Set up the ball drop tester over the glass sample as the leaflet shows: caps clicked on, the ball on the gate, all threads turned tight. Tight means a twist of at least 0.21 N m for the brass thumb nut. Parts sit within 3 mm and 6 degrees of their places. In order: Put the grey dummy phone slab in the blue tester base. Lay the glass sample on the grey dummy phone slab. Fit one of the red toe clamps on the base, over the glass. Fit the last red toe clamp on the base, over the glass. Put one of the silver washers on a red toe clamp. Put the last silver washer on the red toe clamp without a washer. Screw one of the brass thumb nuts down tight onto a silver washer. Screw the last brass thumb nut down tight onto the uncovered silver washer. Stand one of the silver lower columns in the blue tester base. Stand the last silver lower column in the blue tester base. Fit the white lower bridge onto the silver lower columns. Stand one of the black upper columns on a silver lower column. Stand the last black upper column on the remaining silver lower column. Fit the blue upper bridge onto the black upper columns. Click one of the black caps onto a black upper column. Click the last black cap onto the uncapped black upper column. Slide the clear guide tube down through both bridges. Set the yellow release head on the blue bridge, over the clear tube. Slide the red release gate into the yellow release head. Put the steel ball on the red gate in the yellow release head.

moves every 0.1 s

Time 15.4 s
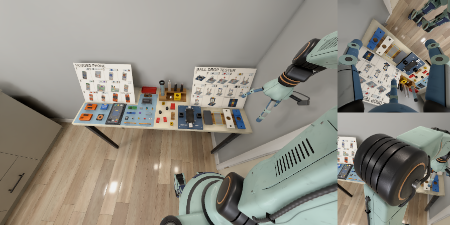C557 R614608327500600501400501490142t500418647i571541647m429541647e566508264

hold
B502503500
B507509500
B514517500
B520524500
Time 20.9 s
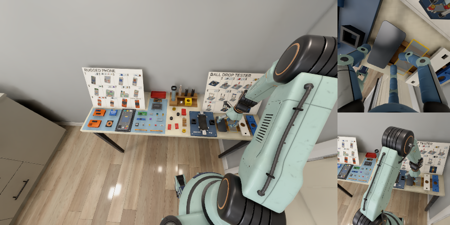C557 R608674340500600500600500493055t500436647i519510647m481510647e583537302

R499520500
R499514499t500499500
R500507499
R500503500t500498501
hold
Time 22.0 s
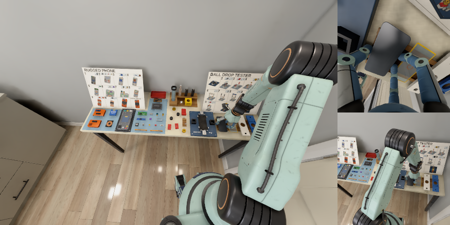C557 R608680340500600501600500493049t500441647i516511648m484511648e585541305

Rt500513499i495494497m505494497
Rt500513499i496492497m504492497
Rt500514499i496490496m504490496
Rt500515499
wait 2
R500498500
R500496500
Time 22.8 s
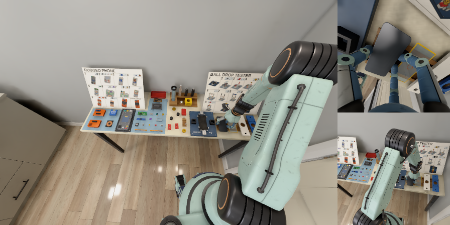C557 R608680340500600501600500493048t500442646i516511647m484511647e585541305

R500494500
R500491500
R496481500
R491471500
R479469501
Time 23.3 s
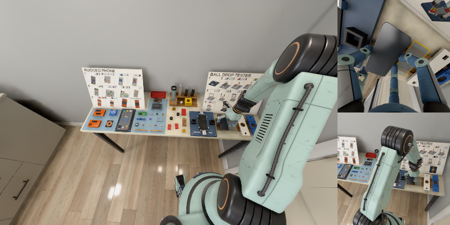C557 R606673340500600501600500493048t500442646i516511647m484511647e581535301

R467473502
R455484504
R448495505
R449508504
R455516503
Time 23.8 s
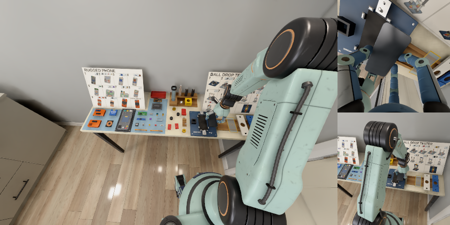C557 R582665342501600501600499493048t500442646i516511647m484511647e568529299

R469521502
R484519501
R494511500
R498503500
hold
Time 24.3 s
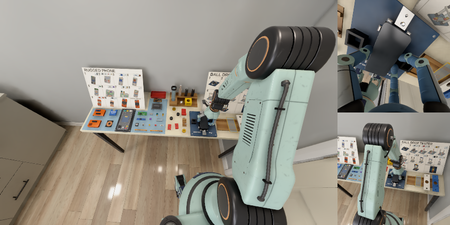C557 R573673343500600501600500493048t500442646i516511647m484511647e564533304

R500500500
hold
R500504500500500499500
R499508500500500497500
R499509500
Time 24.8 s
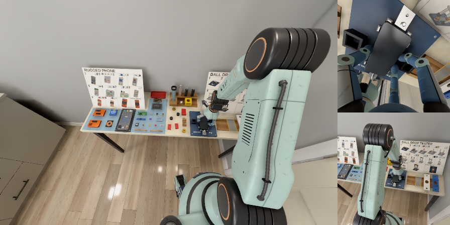C557 R573675343502600501600498493048t500442646i516511647m484511647e563534305

R499508500
R500505500
hold
hold
Rt500490498i503502499m497502499
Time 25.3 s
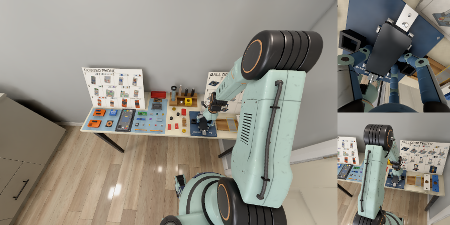C557 R572676343502600501600498493047t500442646i515511646m484511647e563536307

Rt500489498
Rt500489498i504502499m497502499
Rt500495500i504501500m495502501
Rt500498501i505502501
Rt500499501i503502501m498501501
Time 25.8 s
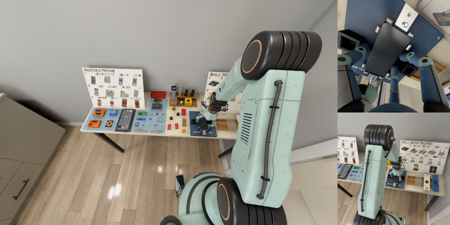C557 R573677343502600501600498493060t500434645i520513645m479514647e563536307

Rt500499501
Rt500498500m501500500
Rt500496500
Rt500493499
Rt500491498
Rt500489497
R499499500t500489496
R499493500t500487496
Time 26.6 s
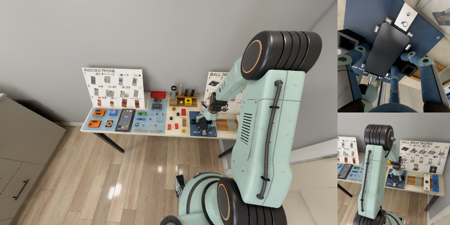C557 R573677343503600501600497493063t500432645i521514646m479514647e563536307

R498485500t500485496
R498479500t500484496
R498478499t500485496
R498485500t500487497
Rt500510503i501499500m499500500
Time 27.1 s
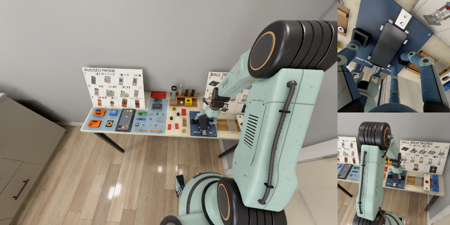C557 R573668343503600501600497493072t500418642i521514646m479514647e563530301

Rt500516504m498500500
Rt500515504
Ri501500501m498500500
Rt500501501i508504503m492504502
Rt500493501i523513505m477512505
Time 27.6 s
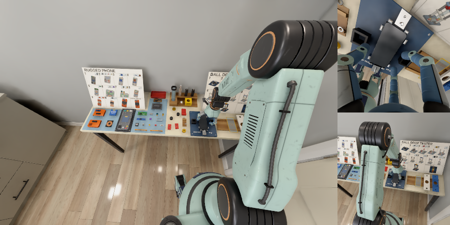C557 R573668343503600501600497493065t500434647i524515647m476515647e563530301

Rt500490501i538521502m462521502
Rt500486499i539522497m461522497
Rt500491499i527515495m473516495
Rt500495499
hold
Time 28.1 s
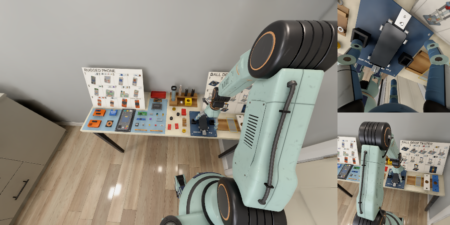C557 R573668343503600501600497493142t500418647i570540647m430541647e562530301

hold
hold
R506495499499484499500t500506501i495497500m505497500
R513490499499466499500t500513500i490494500m510494500
R519489499498457499500t500512500i490495500
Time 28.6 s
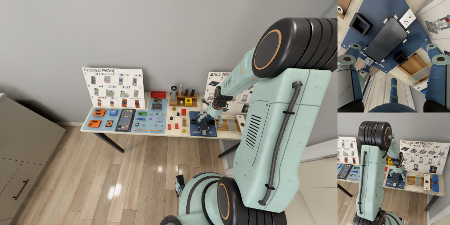C557 R575666343504600501598496518134t500425647i565537647m435538648e564528299

R522489499498454498500t500509499i491495499m508495499
R523491499497453498500t500506499i491495499m509495499
R524493498497452498500t500505500i491494500m509495500
R524496499497452499500t500505500i490494500m510494500
R523499499496452498500t500506500i489494500m510494500
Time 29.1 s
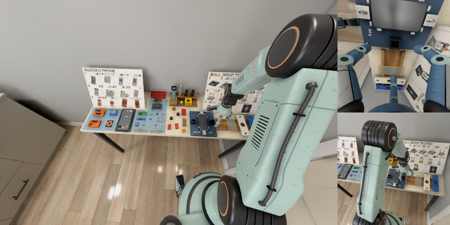C557 R588661342507600500547497588104t500437647i550529647m449529647e568527297

R523502499496452498500t500508500i490494500m510494500
R523504498496451498500t500509500i490494497m510494499
R522506498495452498500t500509500i490494493m510494495
R521508499495453499500t500508500i489494489m510494491
R521511499495453499500t500508500i489494489m512494487
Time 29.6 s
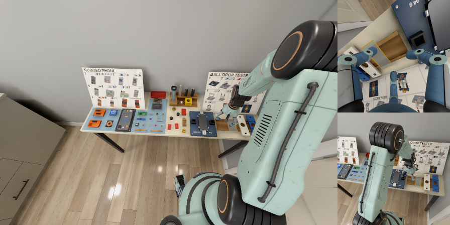C557 R602664341510599499451505587065t500451646i531518638m467518640e574529298

R520514499495452498500t500512493i490494493m510494491
R520516499494452498500t500512490i491495497m509495495
R518518499494454499500t500512488i495497499m509495499
R515518499494457499500t500511492i495497499m505497499
R511515499495464499500t500509496i496497500m505497500
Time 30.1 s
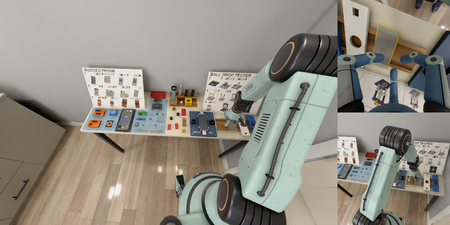C557 R611674340513599498403513519034t500471633i520511632m480511633e580536303

R506509500498479499500t500506499
R502503500500493499500t500505500i498499500
Rt500504500
R499500500500500500500i499500499m501499499
Rt500504498i495498497m505497497
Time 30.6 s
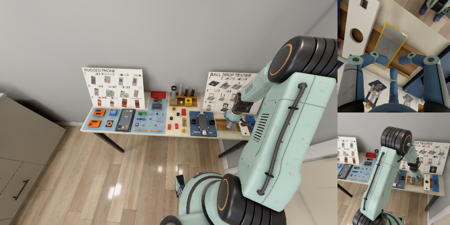C557 R612675340514599499401514507026t500477633i518510632m483510633e582538304

R500500500t500501499i498499499m502499499
Rt500503498i496497498m504498498
Rt500501501i502501502m497502502
hold
Ri503502502
hold
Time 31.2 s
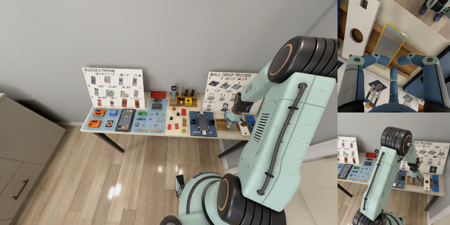C557 R612675340514599499401514507022t500480632i516509632m483510633e582538304

hold
Rt500476508
Rt500467511
Rt500467509
Rt500478504
Rt500488502
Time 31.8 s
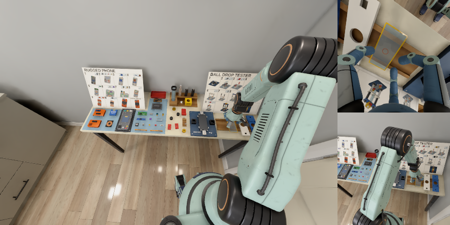C557 R612675340514599499401514507047t500445644i517510633m483510633e582538304

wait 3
Rt500499500
Rt500498501
Rt500497501
hold
Rt500498500
hold
Rt500499500
Rt500499500
Rt500499500
Rt500499500
Rt500499500
hold
Rt500499500
hold
R500502500t500501500
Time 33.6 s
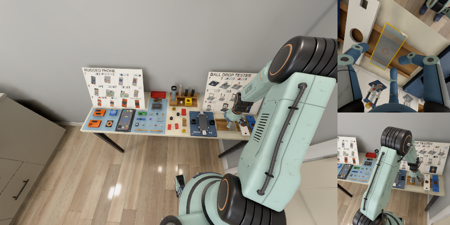C557 R612675340514599499401514507056t500431646i517510633m483510633e582538304

R499510500500500499500
R499518500501500499500
R499517501501500499500t500501500
R500512500t500501500
R500506500t500501500
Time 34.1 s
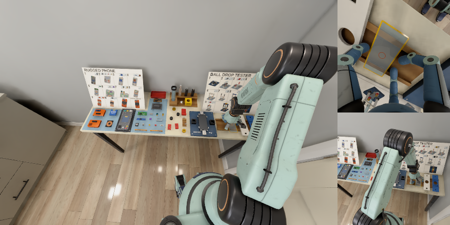C557 R612682340516599500401516507055t500433646i517510633m483510633e583543307

hold
Rt500501500
hold
Rt500502500
Rt500507501
Rt500507501
Rt500506501
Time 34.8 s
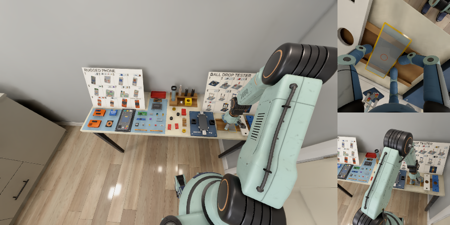C557 R612683340516599500401516507050t500440647i517510633m483510633e583543308

hold
Rt500502500
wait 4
R500499500
hold
R500497500
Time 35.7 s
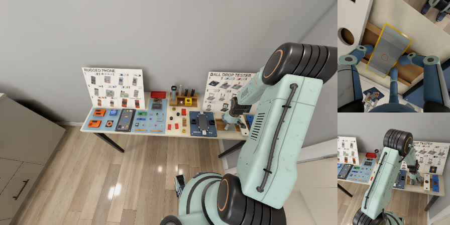C557 R612682340516599500401516507049t500442647i517510633m483510633e583543308

R500494500
R500491500
R499489500
R491484500t500502500
R480480501
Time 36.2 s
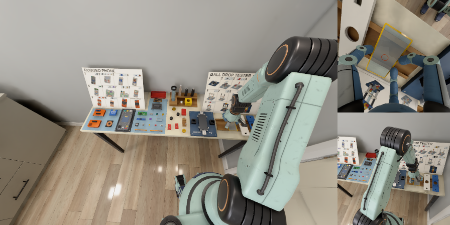C557 R610677340516599500401516507049t500442647i517510633m483510633e580538305

R467479502
R457481502
R452486503t500501500
R451490503
R451494503
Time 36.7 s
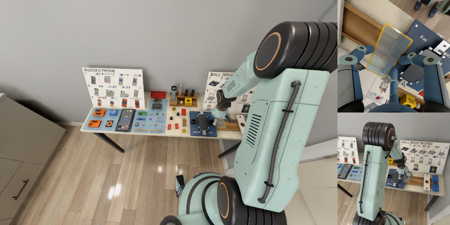C557 R585667342516599500402516507049t500442647i517510633m483510633e566530301

R451498503
R451504502
R455509503
R467515502
R481518501
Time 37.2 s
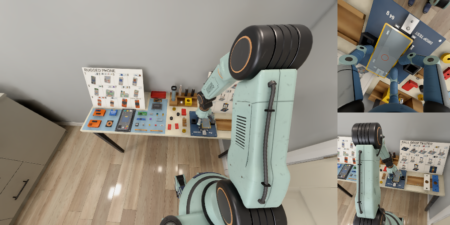C557 R563672343516599500402516507049t500442647i517510633m483510633e553532304

R492511501
hold
R500500500
hold
R500501500
R499506500500500502500
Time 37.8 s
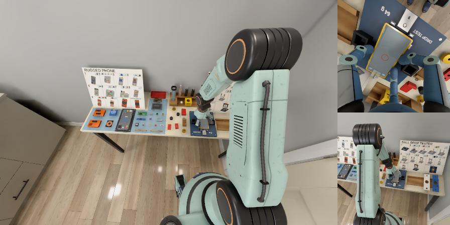C557 R561674344515599500401515507049t500442647i517510633m483510633e552534306

R499510500500500503500
R500509500
R500506500
hold
hold
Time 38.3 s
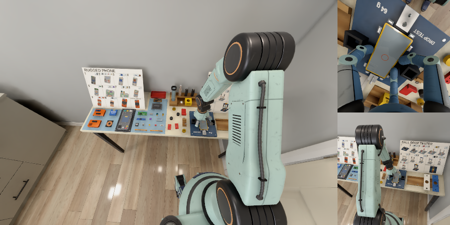C557 R561678344513599500401513507049t500442647i517510633m483510633e553537308

hold
Rt500494497
Rt500487494
Rt500491495
Rt500500498
Rt500508500
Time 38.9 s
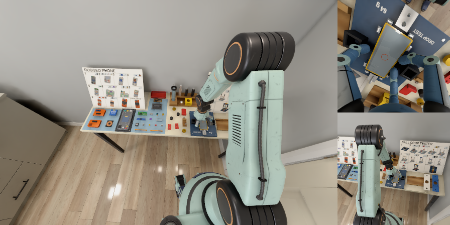C557 R561678344513599500401513507053t500436642i517510633m483510633e553537308

Rt500514501
Rt500506502
Rt500496503
Rt500492503
Rt500492501
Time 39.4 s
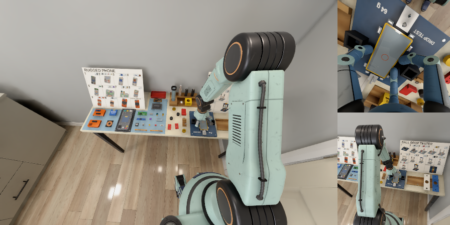C557 R561678344513599500401513507051t500440646i517510633m483510633e553537308

Rt500496500
Rt500500499
Rt500499498
R499500500t500497497
R497500500t500500499
R498498501t500501501
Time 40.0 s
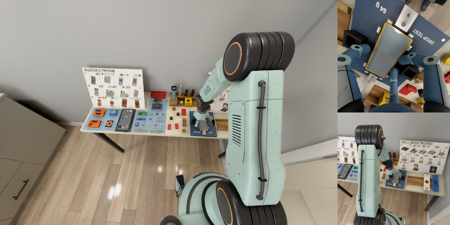C557 R560678344513599500401513507053t500436643i517510633m483510633e552537308

R499496501t500501502
R500493500t500499502
R500490499
R500488500
R500490500
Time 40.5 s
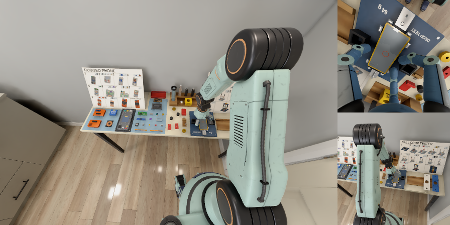C557 R560674344513599500401513507053t500436646i517510633m483510633e552534305

R500494500
Rt500499500
hold
hold
Rt500515501
Rt500530501
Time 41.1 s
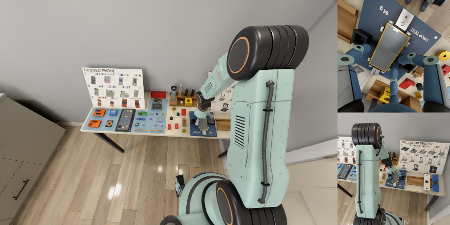C557 R560672344513599500401513507051t500439647i517510633m483510633e553533304

Rt500529500
Rt500520498
Rt500511497
Rt500506497
Rt500504497
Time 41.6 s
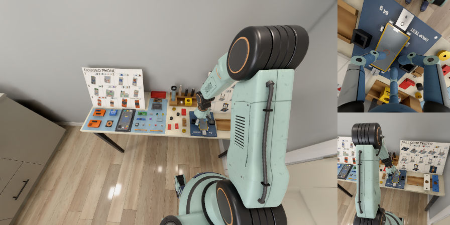C557 R560672344513599500401513507030t500471645i517510633m483510633e553533304

Rt500503497
Rt500503497
hold
Rt500502498
Rt500502498
R498499500t500503494i502501500m498501500
R489495500501503501500t500496493i506503500m494503500
R476492499501508502500
R459495498501512503500
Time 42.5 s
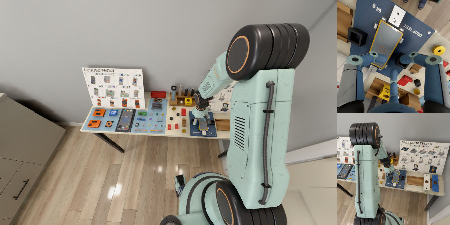C557 R557670344512599500401512511032t500476634i521512633m479512633e550531303

R444499496502515504500
R437503495502517505500
R435507493501518505500
R436511491501518505500
R441514491501516505500
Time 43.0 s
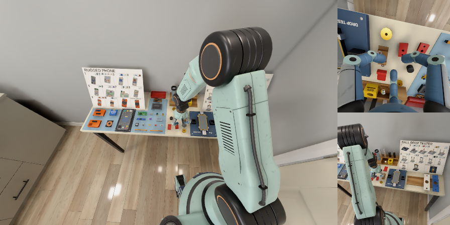C557 R525671341505600501409504540038t500473633i523513633m477513633e534534302

R454515493501513504500
R470515494500509503500
R485509497500505502500
hold
R500501499500500501500
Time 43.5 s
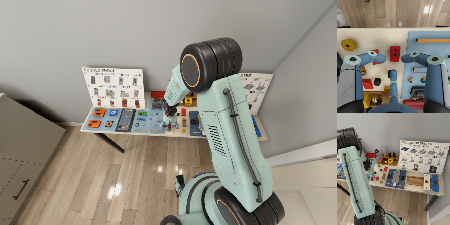C557 R507678339500600501417500556038t500473633i523513633m477513633e526538303

hold
R500500500
R500501501
R498509501500502500500
R497517500500503500500
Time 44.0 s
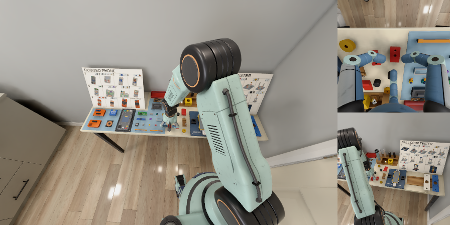C557 R506679339500600501418499557038t500473633i523513633m477513633e526540304

R498517500500502500500
R499512500
R500506501500500500500
R500502500
hold
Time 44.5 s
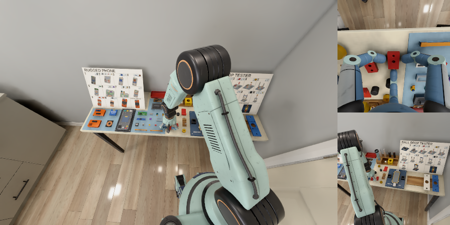C557 R506685339500600501419499559038t500473633i523513632m477513633e524544307

hold
Rt500506500i496498501m505497500
hold
Rt500505500m505497500
Rt500503500i495497500m505497500
Rt500499500i498499500m501500500
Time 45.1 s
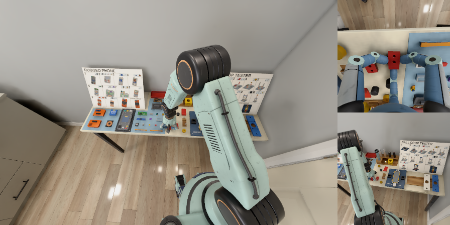C557 R506685339500600501419499559027t500479633i520511633m482510633e524544307

Rt500500499i497499498m502499498
Rt500502498i496498497m504498497
R500499500
R500496500t500503498i496497498m504497498
R500493500
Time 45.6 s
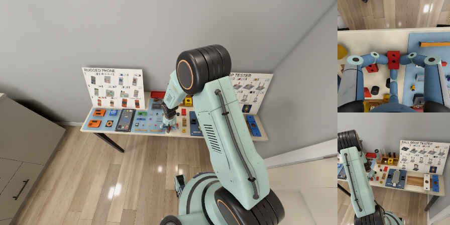C557 R506684339500600501419499559025t500478632i518511632m483509632e524543306

R502490500t500502499i498497499m501499500
R510483498
R521477496
R536476493500499500500
R550478491
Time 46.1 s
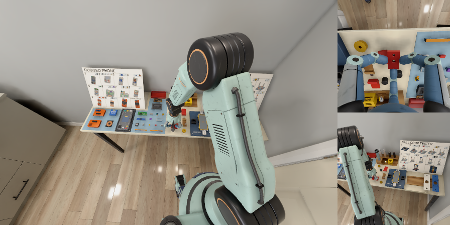C557 R515675337500600501418499558025t500478632i518511632m484509632e532534302

R558483489499499500500
R560487488t500503499i497496498m502499499
R560490488499499499500
R560492489500499499500m503498499
R558497490500499499500
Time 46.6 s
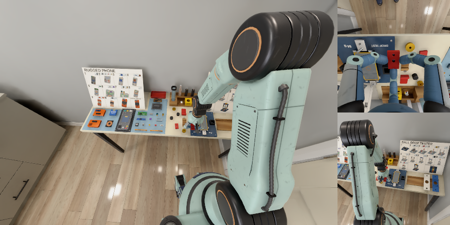C557 R547667330499600501417499556025t500478632i519510632m484509632e550525296

R553502490i496496497m502499499
R538509493
R524513496
R511510498500499499500
R503504499
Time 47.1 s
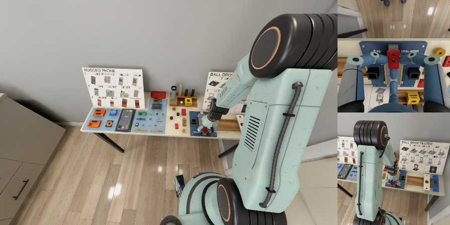C557 R565671327500600501417499555025t500478633i519510632m484508632e560527298

hold
hold
R500503502498501500500
R500506504496502500500
R500507503497502500500
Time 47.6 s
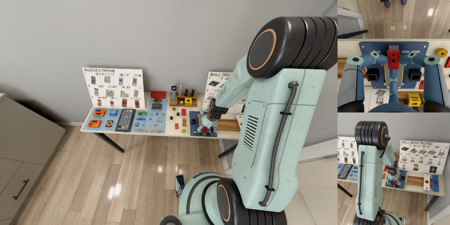C557 R566672327500600499417501556025t500478633i519510632m484508632e560529300

R500508501t500504498m501499500
R500510500
R500511500
R500507500
hold
